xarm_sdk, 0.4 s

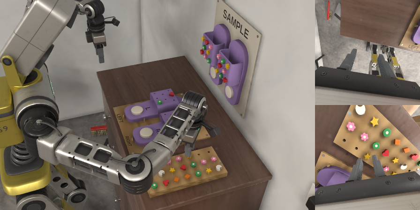R 498 -278 40, 0 0 -100, -69 -72 0, 26. L 333 252 140, 0 0 -100, -6 -100 0, 56. Base. Camera 100 -985 920, 28 71 -65, 93 -37 0
right.set_servo_cartesian([497.6, -278.5, 39.9, 179.9, -0.2, -43.6])
right.set_gripper_position(204)
left.set_servo_cartesian([332.7, 252.1, 140.2, 179.9, 0.1, -3.3])
left.set_gripper_position(431)
base.move(0.0, 0.0, 0.0)

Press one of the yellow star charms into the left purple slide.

right.set_servo_cartesian([497.5, -278.4, 14.9, 179.8, -0.2, -43.6])
left.set_servo_cartesian([332.7, 252.1, 140.1, 179.9, 0.1, -3.3])
